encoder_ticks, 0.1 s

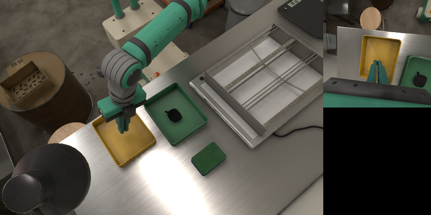R joints 7 86 86 68 -89 -77 -75, 622 -532 63, 0 -28 -96, 0 96 -28, 5. Camera 954 -530 751, -41 18 -89, 58 81 -10
2131,3029,3027,2822,1031,1174,1196,5

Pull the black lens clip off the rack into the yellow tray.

2134,3008,3032,2821,1050,1190,1195,0
